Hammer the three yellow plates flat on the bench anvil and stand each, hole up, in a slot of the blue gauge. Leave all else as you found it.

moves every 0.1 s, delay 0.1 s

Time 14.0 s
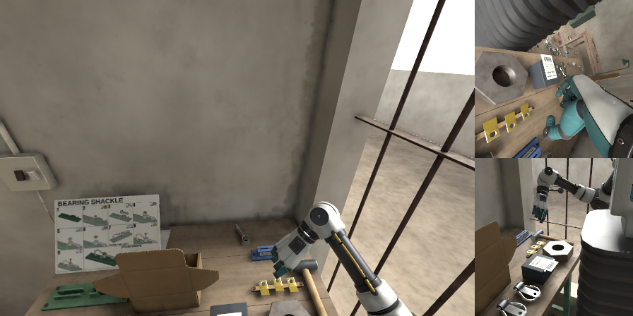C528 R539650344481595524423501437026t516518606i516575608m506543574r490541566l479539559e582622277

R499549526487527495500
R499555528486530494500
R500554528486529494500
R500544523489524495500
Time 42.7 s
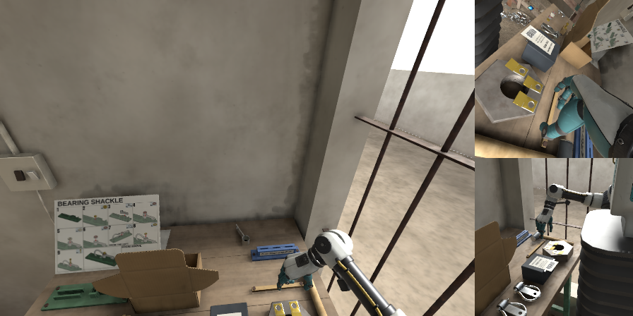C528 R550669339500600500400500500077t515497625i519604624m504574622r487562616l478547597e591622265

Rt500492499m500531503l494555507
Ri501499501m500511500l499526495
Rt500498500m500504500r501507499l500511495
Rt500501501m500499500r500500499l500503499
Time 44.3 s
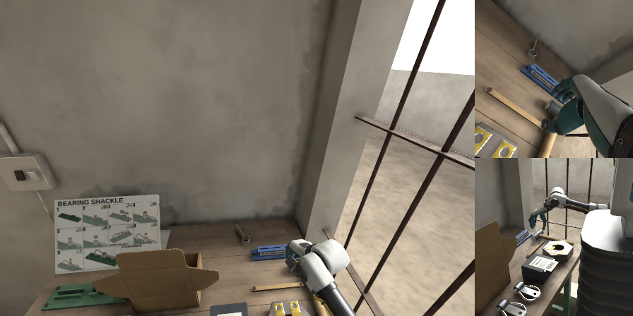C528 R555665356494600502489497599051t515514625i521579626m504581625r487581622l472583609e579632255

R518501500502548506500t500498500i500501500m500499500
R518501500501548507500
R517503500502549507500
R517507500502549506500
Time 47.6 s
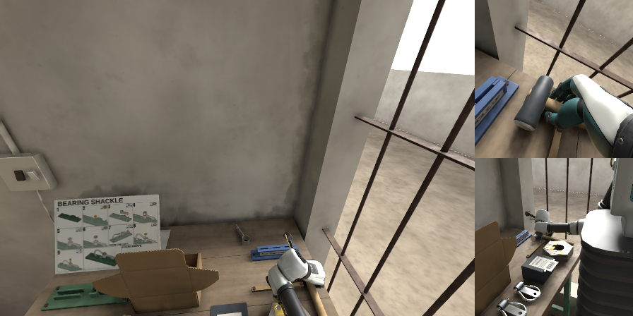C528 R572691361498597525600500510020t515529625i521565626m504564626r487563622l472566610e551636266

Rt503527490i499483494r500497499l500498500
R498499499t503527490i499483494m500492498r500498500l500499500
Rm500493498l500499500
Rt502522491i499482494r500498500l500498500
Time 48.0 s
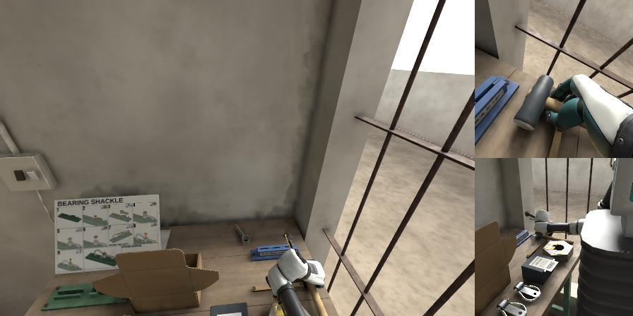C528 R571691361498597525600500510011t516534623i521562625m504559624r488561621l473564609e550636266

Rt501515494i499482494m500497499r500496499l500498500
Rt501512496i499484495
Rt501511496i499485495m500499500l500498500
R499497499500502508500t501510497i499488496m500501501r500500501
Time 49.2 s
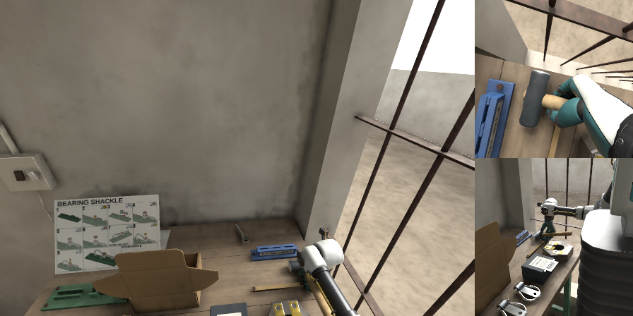C528 R568689360440574530573566483003t515537623i521557626m504554624r488560622l473560609e574630268

R498484499508497491500i499485494m500496498r500493497
R498477498512494484500t503518492r501492497
R499470499516492477500t502517493i499481493l500498500
R502468496517492472500t500515494i500480493r500499500
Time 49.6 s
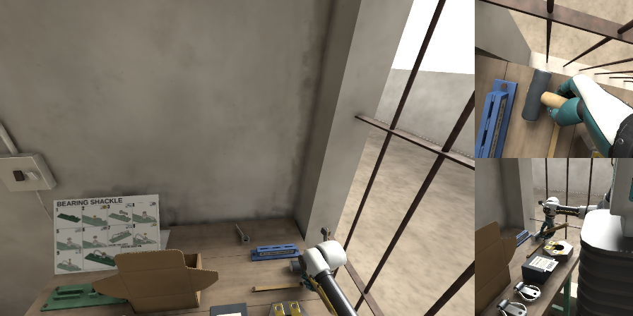C528 R568686359445576534578561490000t517542622i520560626m504550622r488556620l473559609e574631263

R506468488517492470500i500479492
R512465478516493470500
R516466469514495471500t500517493l500499500
R518470464513497473500
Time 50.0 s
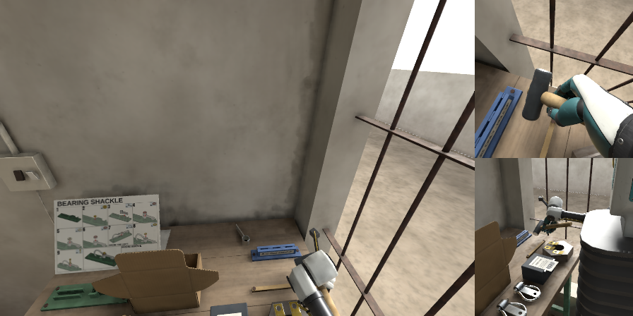C528 R572675356472585546596526510000t516540623i520559626m504549621r488555620l473557609e569636250

R518475462512497474500
R517476466511497477500t501519492l500499500
R513480472509498481500
R508486482507499488500
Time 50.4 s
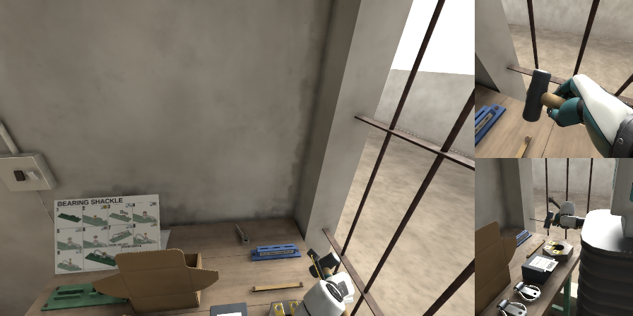C528 R580666342499582557598490516000t515540623i520557626m504549621r488555620l472556609e571636232

R502492492504499494500t504519492l500499500
R500495499
hold
Ri499483493l501498499
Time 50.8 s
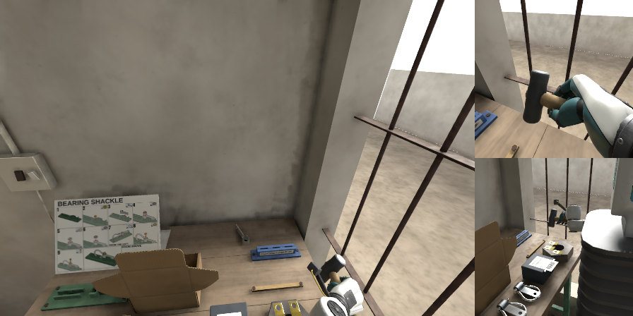C528 R583663338507579561596478517000t514539623i521556625m504549621r488555620l472555609e572634226

B499500501
B493504506
B483509515
B471515526
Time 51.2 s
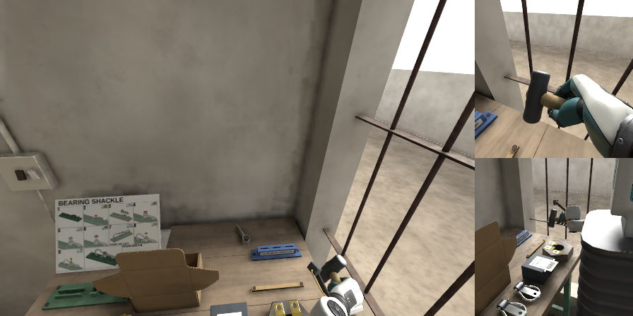C528 R583664337507579561596478517000t513539623i519556625m504549622r488555620l473553608e571634224

B461520536
B453524542
R498494496 B451525544
B451525545
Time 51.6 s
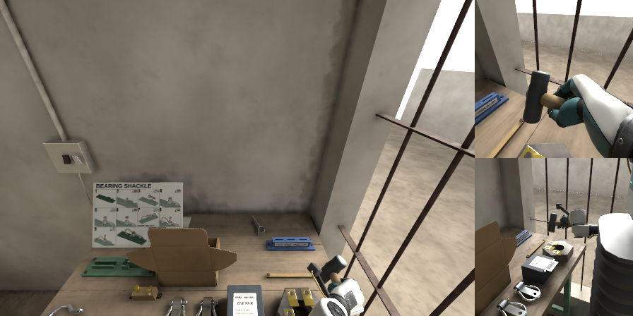C528 R583663337508579561596478516000t513539623i519556625m504549621r488555620l473553608e572634224

R501497502502500500500 B455522541
B461519535
B472514526
B485508514
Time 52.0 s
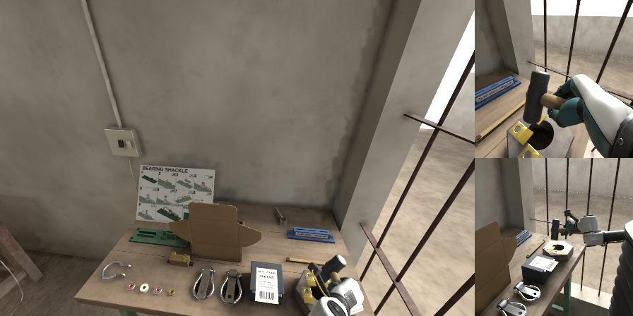C528 R584663339508578562596478516000t513539623i519556625m504549621r488555620l473553608e574634228

hold
hold
hold
hold
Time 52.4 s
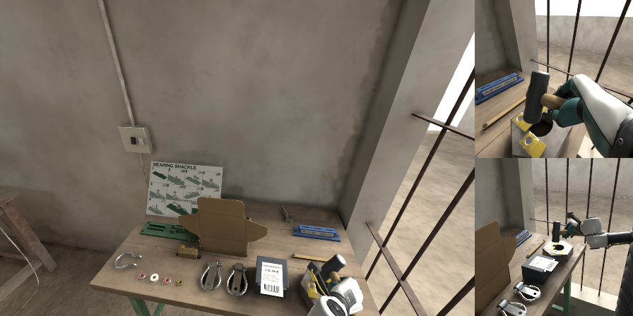C528 R583664339508578562596478516000t513539623i519556625m504549621r488555620l473553608e573634228

hold
hold
hold
hold
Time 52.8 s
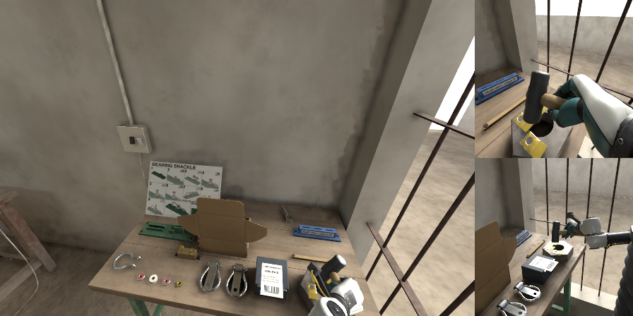C528 R583663338508578562596478516000t513539623i519556625m504549621r488555620l473553608e572634227

hold
R504499494502500492500
R509502486503500483500t506520492i501483493l500501500
R515506479504501475500
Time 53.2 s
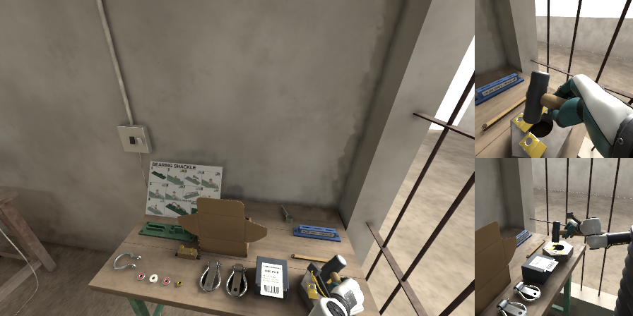C528 R584663337510578562595474516000t513539623i519556625m504549621r488555620l473553608e572634225

R518507477505501472500
R516506479504500474500
R511503485503500480500
R505499492503500488500
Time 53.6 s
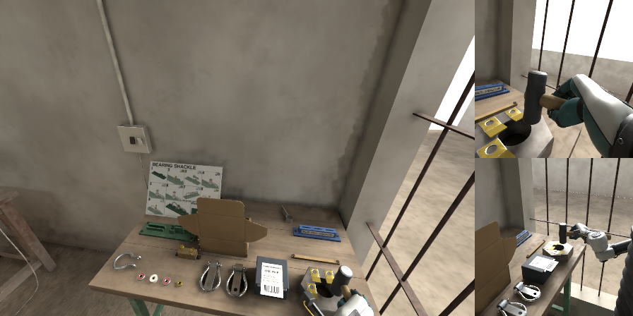C528 R593668329540565565578439514000t513538623i521554625m504549621r488555620l473554608e573632220

hold
Rt507522491i499488495
R498496500
R499496500501500501500t507523491
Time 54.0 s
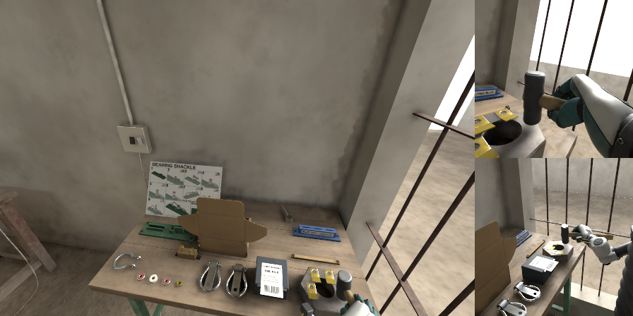C528 R594668327544561565573433513000t513537623i522552624m504549621r488555620l473554608e574632220

hold
hold
R498498498502503505500t508526488i497487494m500499500
R498500498503505509500t508527488r500499500
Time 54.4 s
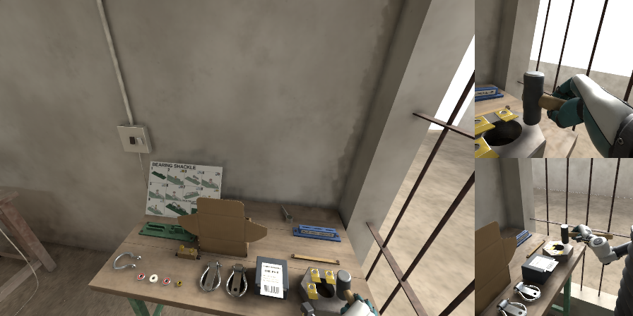C528 R594668328544562565574434513000t513537623i522552624m504549621r488555620l473554608e574632220

R498501498504507512500t508527488
R499501498504507511500t508525489i501489495
R499502498503505509500
R499505499501503505500t506520492i501491496
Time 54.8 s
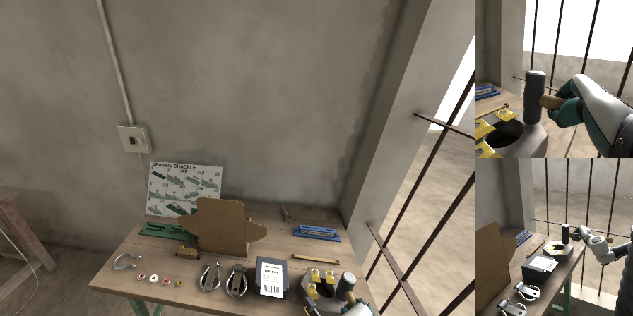C528 R594671327540566564584445503000t514538623i519551624m504548622r488554620l473554608e571633221

R499503500t501507498i499497499
Rt499499500i498501500m500501500r500501500l500501500
R499498499t499498500i499502500m500502500r500502500l500502500
Ri499501500
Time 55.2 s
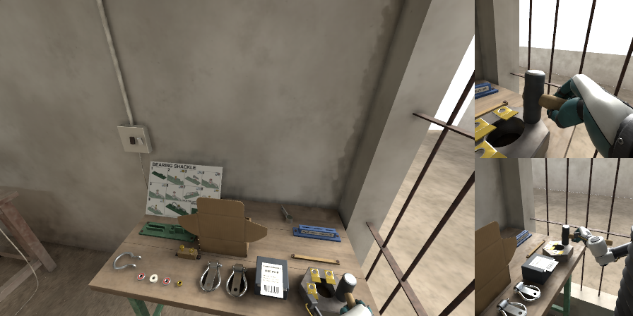C528 R594672327540567563585447502000t514537623i519552624m504548622r488554620l473554608e571634222

hold
R499500498500501502500r500501500
R498501490497503509500
R497503481495504517500t501503499i500499499r500499500l500499500
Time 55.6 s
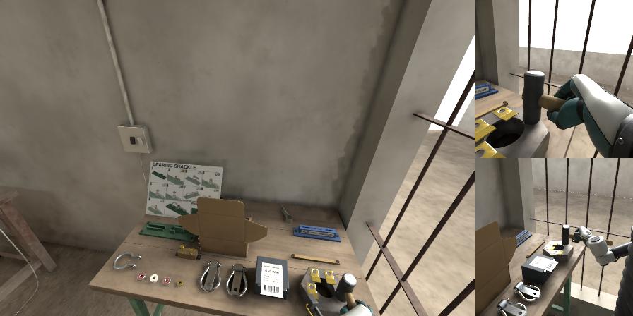C528 R595673326539567563586450501002t513535623i518553624m504550622r488556620l472556608e571633221

R497503470495504525500r500499500
R496502465496504530500t500503500i500499500
R495499466499502528500t500501501i501503501m500504502r500501501l500505500
R495497473502501522500t501500502i503501502m500501504r500498502l500498501
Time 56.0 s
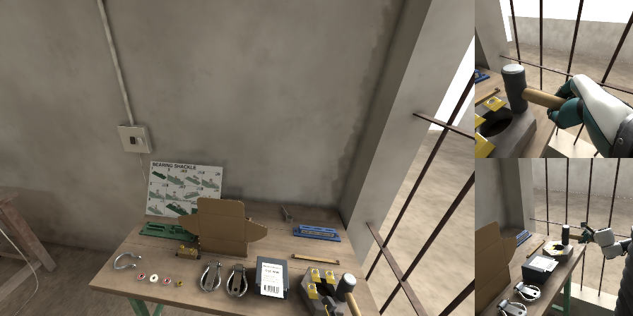C528 R593674314514581557599484498000t514538623i518552624m504550622r488555620l472555608e580625209

R497498485502500513500t501501501i503499501
Rt501501501r500496500
Rt501505499i500498499m500501500r500495500l501497500
R498498501t502516494i499493496m500499497
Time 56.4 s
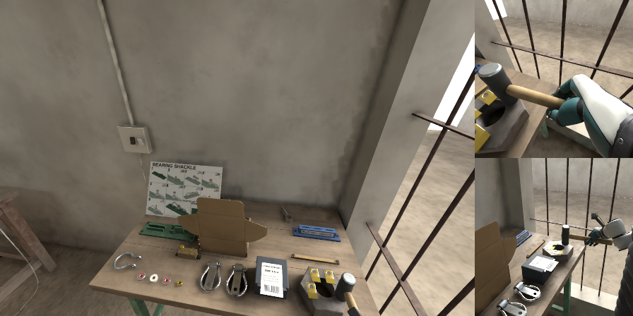C528 R591674309501581559600500498001t515537624i521554626m504551626r488553622l472553609e585620206

Rt503525488i499488494m500496496l500499500
Rt503526488i499487494m500495497
Rt504524488i499486494m500496498
hold
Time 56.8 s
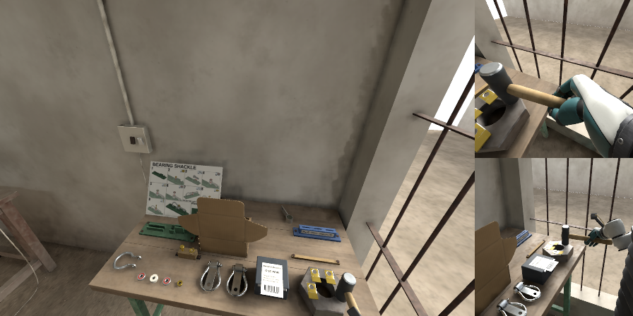C528 R591674308501581559600500498000t515543622i520553624m504549623r488550622l472552609e585620206

hold
R499494499t504523489i501485494
R499488500i502485493l501499500
R499478500m501497499
